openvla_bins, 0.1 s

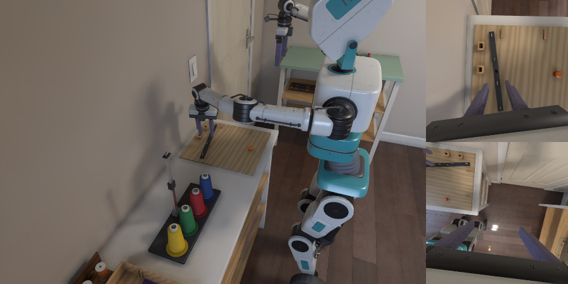R 350 -432 1551, 3 80 60, 39 -57 73, 128. L -34 -44 1488, 8 68 73, 98 9 -19, 48. Base. Camera 947, -3 -80 -60

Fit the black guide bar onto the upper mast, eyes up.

128 128 128 128 128 128 255 129 130 132 128 129 129 95 128 128 128
